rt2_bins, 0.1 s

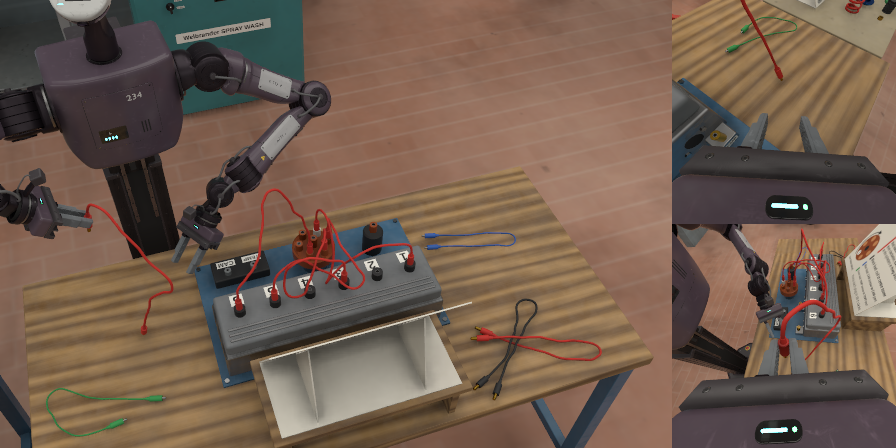R 384 -154 427, -5 75 -66, 100 7 0, 14. L 333 31 114, 31 -65 -69, -90 -43 0, 46. Base. Camera 1523 -96 1590, -59 28 -76, 41 91 1

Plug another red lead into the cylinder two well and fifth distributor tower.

0 128 128 128 128 128 128 255 130 127 133 127 130 130 149 128 128 128
